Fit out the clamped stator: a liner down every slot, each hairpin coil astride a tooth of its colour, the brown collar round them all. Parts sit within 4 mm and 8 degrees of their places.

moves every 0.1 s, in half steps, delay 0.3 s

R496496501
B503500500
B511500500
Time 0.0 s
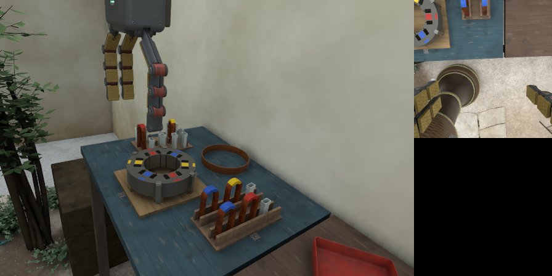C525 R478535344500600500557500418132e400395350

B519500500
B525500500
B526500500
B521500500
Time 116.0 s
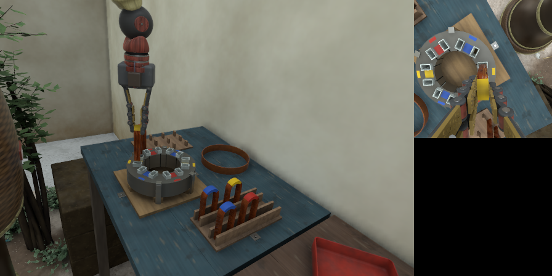C525 R458576424501600500400501491017e416413397

R497508497
R499516496
R499522496
R499522496
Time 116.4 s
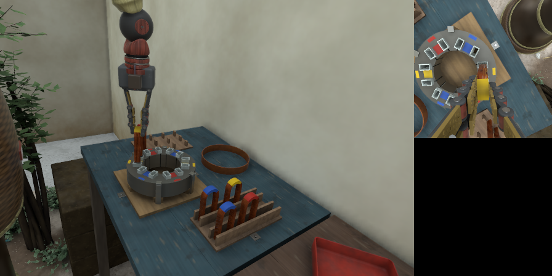C525 R458577424501600500400501491017e417414397

R497522497
R497518499
hold
hold
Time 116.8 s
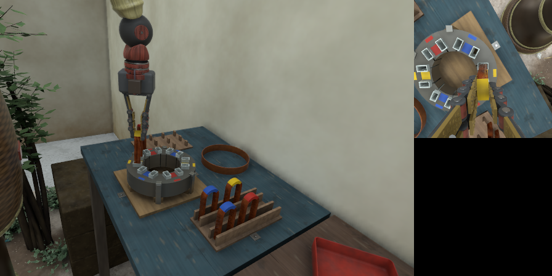C525 R458581424501600500400501491017e419417398

hold
R497502497500500500510
R499498496500500500508
R499496496
hold
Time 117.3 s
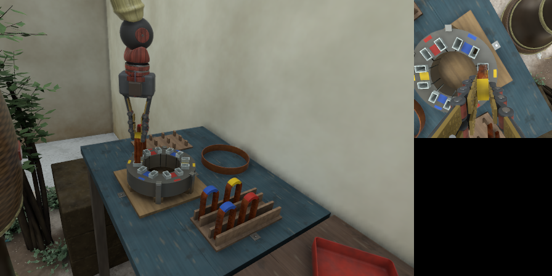C525 R458582424501600500400501491017e419418399

hold
R499494496
R499482498
R499470498
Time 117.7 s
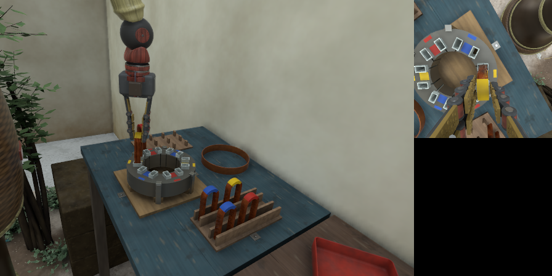C525 R458582424501600500400501491025e419418399

R499468498
R499476496500500500475
R501486497
R503494497501500502500
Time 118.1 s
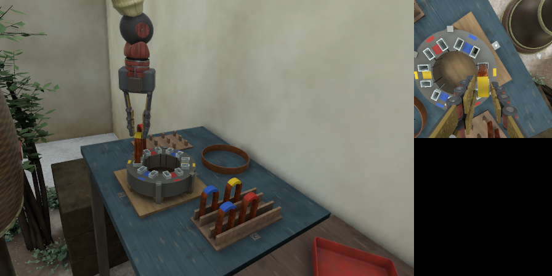C525 R458578424501600500400501491025e418416398

R506498498
hold
R501496497
hold
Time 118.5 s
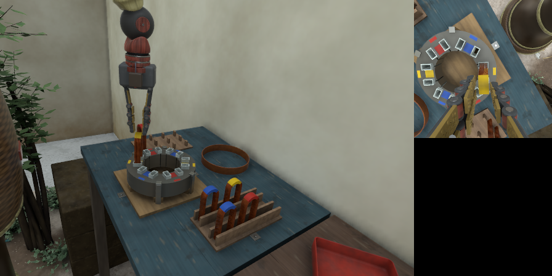C525 R459576424500600500400500491021e417414397

hold
hold
hold
hold
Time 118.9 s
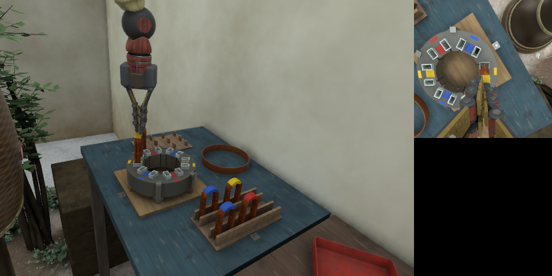C525 R459576424500600500400500491000e417414397

hold
R499496496
hold
R499496496
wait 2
R499502498
R499510496
R499520496
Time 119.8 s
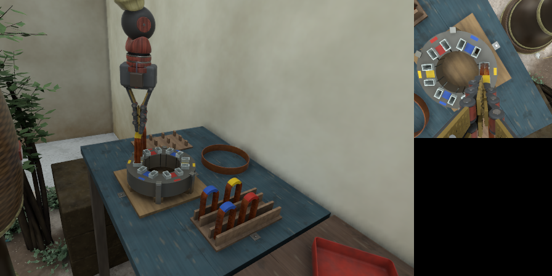C525 R459576424500600500400500491000e417414397

R499524496
R494532496
R494540496
R497542497
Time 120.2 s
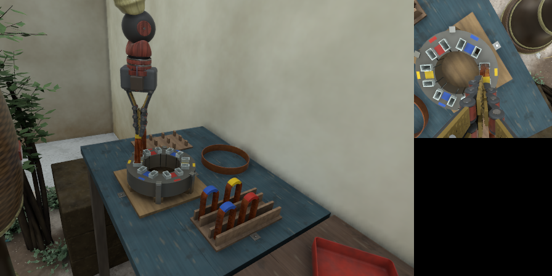C525 R460578424501600500400501491000e418415397

R499540498
R497538499
R497538499
R496538499
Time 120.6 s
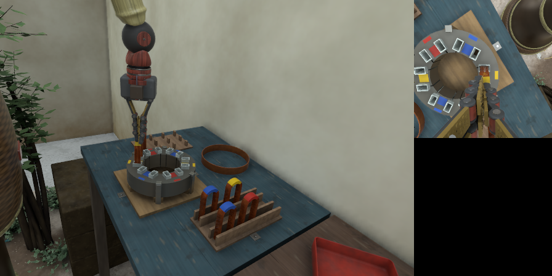C525 R459585424500600500400500491000e421420399

R495538498
R496534495
R499524496
R497520499
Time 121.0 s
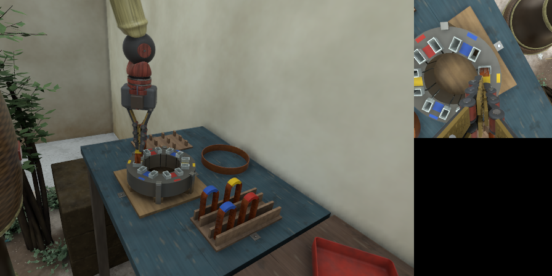C525 R459591424500600500400500491000e424425401

hold
hold
R499496496
R497472499
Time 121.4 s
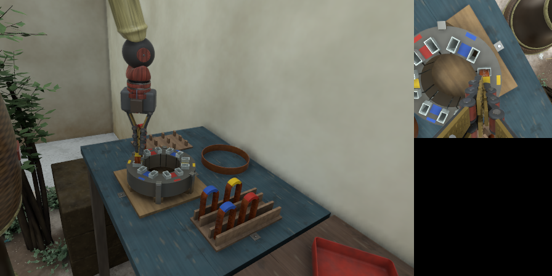C525 R459593424500600500400500491000e426427402

R496458508502496499500
R490458520502492499500
R483476547500484500500
R480490575500476500525
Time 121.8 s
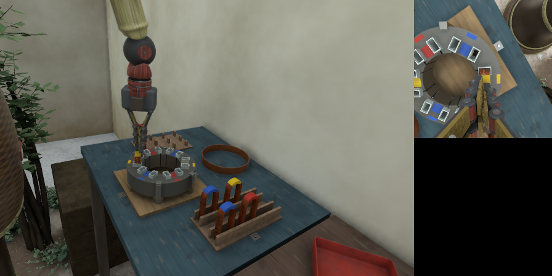C525 R460590424500600500400500491000e425425402

R481498596500470500500
R480498603500468500500
R478498604500468500500
R477496602503468501500
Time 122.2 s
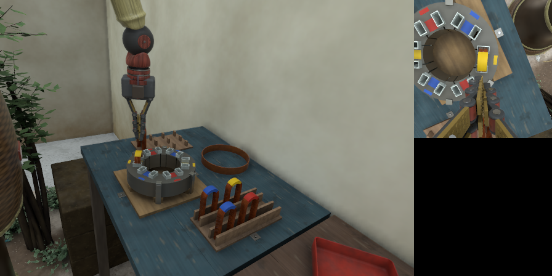C525 R456586434500600500402500480000e420422406

R476494600503468501500
R478496597503468501500
R481498590503470501500
R484504574503476501500
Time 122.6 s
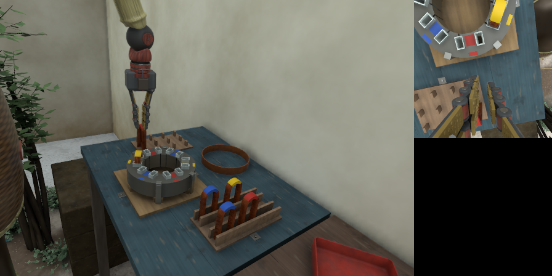C525 R451587459500600499411500455018e415426418

R489504546502486499500
R494502519502492499500
R499498503
hold
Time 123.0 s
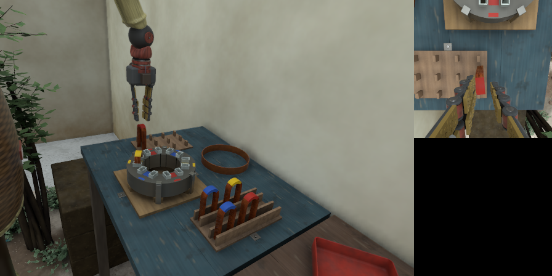C525 R447587478500600500421500438025e412431428

hold
hold
R500498500
R499506498
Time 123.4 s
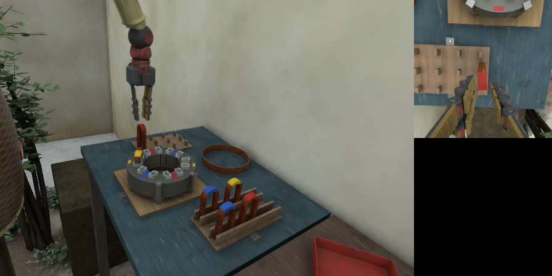C525 R447588479500600500423500436025e411432430

R499518498
R499536496
R499546498500500500483
R499536496
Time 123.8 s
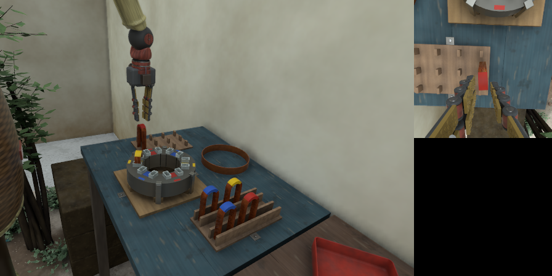C525 R447589479500600500423500436025e411432430

R501518497
R499506496
hold
hold
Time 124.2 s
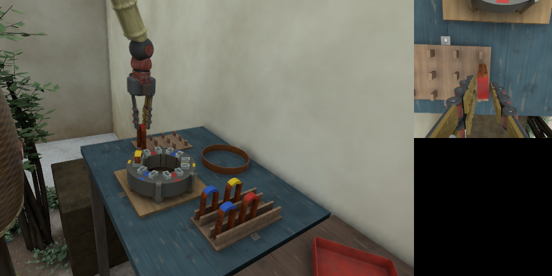C525 R447598480500600500423500436025e414439433

hold
hold
hold
R499490498
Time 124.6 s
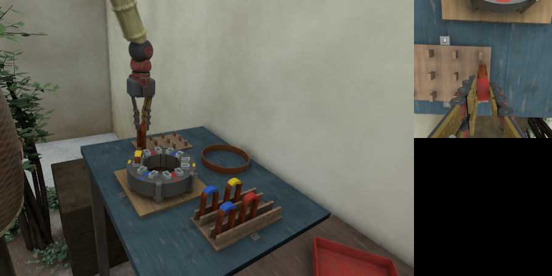C525 R447599479500600500423500436017e414440433

R499478498
R501450497
R501418496
R503400490500494500500
R507406483500484500500
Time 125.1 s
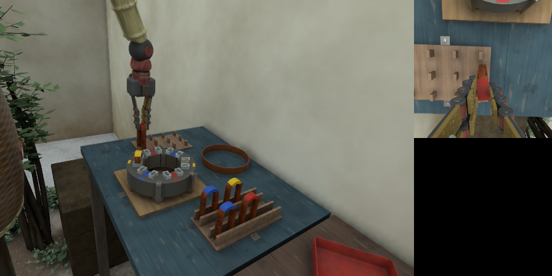C525 R447597480500600500423500436017e413439433

R510430475500474500500
R516460469498468501500
R517482464498464501500
R517492464500462500500
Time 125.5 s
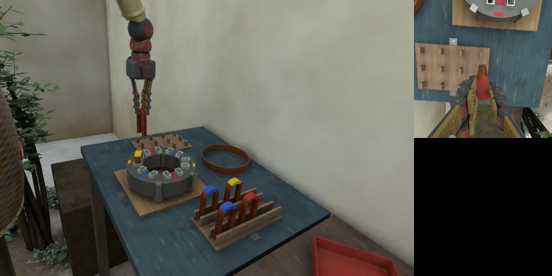C525 R448580478501600500426501432017e409426426

R516494462500462500500
R514494461500462500500
R514492463500462500500
R514494463500462500500
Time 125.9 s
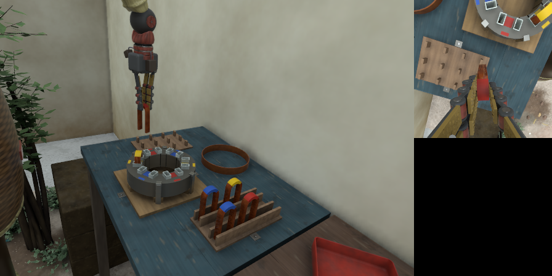C525 R451575471500600500446500416017e410422421

R516496462500462500500
R516496462500462500500
R516496462500462500500
R516496462500462500500
